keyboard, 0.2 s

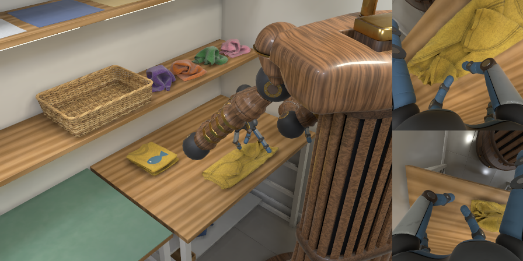R 477 1083 1641, 0 100 0, -96 0 -27, 28, tips 0 -24 179, 146 0 158, 0 24 179, -146 0 157. L 201 1102 1538, 0 100 -1, -61 0 -79, 37, tips 0 28 179, 146 0 158, 0 -28 178, -146 0 157. Base. Camera 1196, -2 55 83, 100 3 0

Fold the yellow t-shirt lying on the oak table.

R> x1 L> d16 f5 w3 e6 z2
